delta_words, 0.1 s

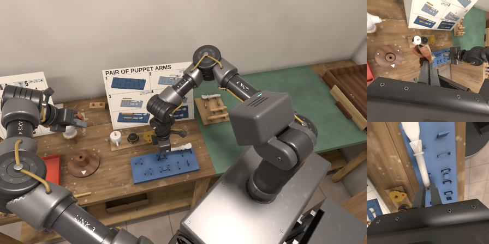R -44 961 568, 0 100 0, 25 0 -97, 14. L -328 736 532, 47 81 34, 88 -44 -16, 2. Base. Camera 1047, 4 80 60, 100 -5 0

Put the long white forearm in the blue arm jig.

R down 12 close 14 L right 0 tipaway 0 close 2 B500500500
